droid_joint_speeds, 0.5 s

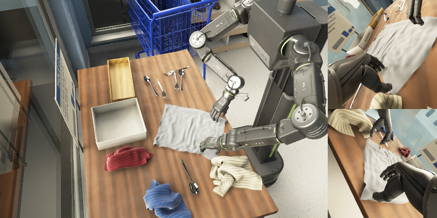R joints 62 6 -117 111 14 -80 100, 317 99 838, 1 0 -100, 90 43 1, 44, tips 12 11 104, 18 67 105, 3 68 105, -11 69 102, -23 69 92. L joints 82 67 -127 103 95 -10 -26, 436 278 839, 1 -2 -100, -65 76 -2, 44, tips 13 -11 104, 17 -67 105, 3 -68 105, -10 -68 102, -23 -70 91. Torso joints 796. Base. Camera 789 919 1906, -14 -66 -74, -97 24 -3

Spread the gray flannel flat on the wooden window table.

[-0.09, -0.04, -0.05, -0.16, -0.08, 0.07, 0.02, 0.46, 0.000, 0.000, 0.000, 0.000, 0.000, 0.000, 0.000, 0.000, 0.000, 0.000, 0.000, 0.000, 0.000, 0.000, 0.000, -0.32, -0.04, 0.28, -0.13, 0.04, 0.00, -0.15, 0.45, 0.000, 0.000, 0.000, 0.000, 0.000, 0.000, 0.000, 0.000, 0.000, 0.000, 0.000, 0.000, 0.000, 0.000, 0.000, 0.002, 0.000, 0.000, 0.000]
